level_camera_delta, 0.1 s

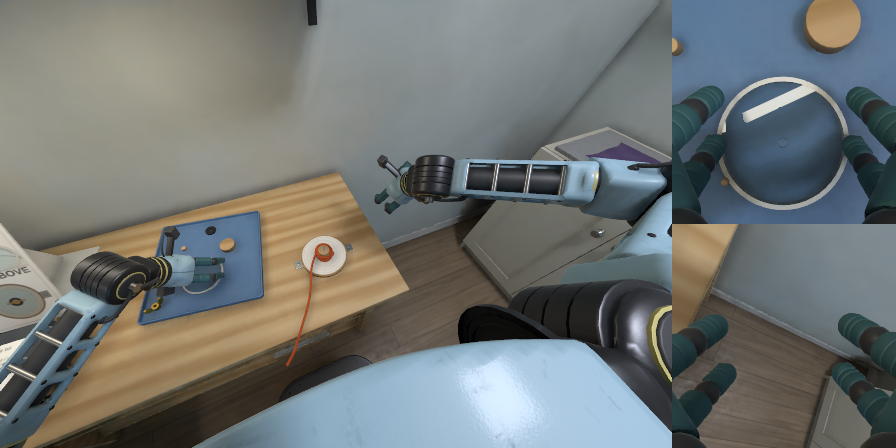R 156 442 449, -8 76 64, 64 -45 62, 66, tips 19 -41 126, 19 41 125, -19 41 125, -19 -41 126. L -344 523 254, 3 86 50, 100 0 -6, 76, tips 19 47 131, 19 -46 131, -19 -49 130, -19 50 130. Base. Camera 554, 0 80 60, 100 0 0

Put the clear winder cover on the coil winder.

R500500500500500500501t500500500i500501500m500500500r500500500 L500502500500500500493t500496498i500503497m500506499r500493500 B500500500
